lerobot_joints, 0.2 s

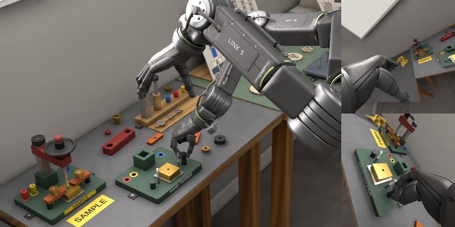R joints 79 32 -109 104 31 -61 89, 524 -68 56, 2 0 -100, 99 13 2, 8, tips 13 29 104, 20 50 105, 6 50 105, -9 35 47, -18 35 43. L joints 164 68 -129 113 101 -81 40, 441 311 472, 0 0 -100, -100 0 0, 81, tips 13 10 103, 18 -89 104, 3 -90 105, -11 -90 102, -24 -88 86. Torso joints 800. Base. Camera 135 1287 1010, 26 -83 -50, -96 -26 -7
{"right_j1.pos": 78.8, "right_j2.pos": 31.7, "right_j3.pos": -109.4, "right_j4.pos": 104.4, "right_j5.pos": 31.5, "right_j6.pos": -61.4, "right_j7.pos": 88.8, "right_grip.pos": 10, "right_thumb_x.pos": 12.9, "right_thumb_y.pos": 29.3, "right_thumb_z.pos": 104.4, "right_index_x.pos": 20.1, "right_index_y.pos": 50.5, "right_index_z.pos": 105.2, "right_middle_x.pos": 5.7, "right_middle_y.pos": 50.0, "right_middle_z.pos": 105.3, "right_ring_x.pos": -8.7, "right_ring_y.pos": 35.2, "right_ring_z.pos": 47.1, "right_little_x.pos": -18.3, "right_little_y.pos": 35.2, "right_little_z.pos": 43.1, "left_j1.pos": 164.3, "left_j2.pos": 67.6, "left_j3.pos": -129.3, "left_j4.pos": 113.1, "left_j5.pos": 100.7, "left_j6.pos": -81.1, "left_j7.pos": 40.0, "left_grip.pos": 100, "left_thumb_x.pos": 12.6, "left_thumb_y.pos": 10.4, "left_thumb_z.pos": 103.3, "left_index_x.pos": 17.7, "left_index_y.pos": -89.0, "left_index_z.pos": 104.2, "left_middle_x.pos": 3.3, "left_middle_y.pos": -89.5, "left_middle_z.pos": 105.2, "left_ring_x.pos": -10.5, "left_ring_y.pos": -90.1, "left_ring_z.pos": 102.1, "left_little_x.pos": -23.7, "left_little_y.pos": -87.9, "left_little_z.pos": 85.7, "t1.pos": 799.6, "forward.pos": 0.0, "left.pos": 0.0, "turn_left.pos": 0.0}

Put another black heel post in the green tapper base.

{"right_j1.pos": 78.0, "right_j2.pos": 31.5, "right_j3.pos": -109.6, "right_j4.pos": 103.9, "right_j5.pos": 30.3, "right_j6.pos": -61.2, "right_j7.pos": 89.2, "right_grip.pos": 0, "right_thumb_x.pos": 13.9, "right_thumb_y.pos": 43.5, "right_thumb_z.pos": 99.3, "right_index_x.pos": 18.7, "right_index_y.pos": 43.9, "right_index_z.pos": 102.9, "right_middle_x.pos": 5.2, "right_middle_y.pos": 42.1, "right_middle_z.pos": 101.5, "right_ring_x.pos": -8.4, "right_ring_y.pos": 35.0, "right_ring_z.pos": 47.2, "right_little_x.pos": -17.9, "right_little_y.pos": 34.8, "right_little_z.pos": 43.0, "left_j1.pos": 164.3, "left_j2.pos": 67.6, "left_j3.pos": -129.3, "left_j4.pos": 113.1, "left_j5.pos": 100.7, "left_j6.pos": -81.1, "left_j7.pos": 40.0, "left_grip.pos": 100, "left_thumb_x.pos": 12.6, "left_thumb_y.pos": 10.4, "left_thumb_z.pos": 103.3, "left_index_x.pos": 17.7, "left_index_y.pos": -89.0, "left_index_z.pos": 104.3, "left_middle_x.pos": 3.3, "left_middle_y.pos": -89.5, "left_middle_z.pos": 105.2, "left_ring_x.pos": -10.5, "left_ring_y.pos": -90.1, "left_ring_z.pos": 102.1, "left_little_x.pos": -23.7, "left_little_y.pos": -87.9, "left_little_z.pos": 85.7, "t1.pos": 799.6, "forward.pos": 0.2, "left.pos": 0.0, "turn_left.pos": 0.0}
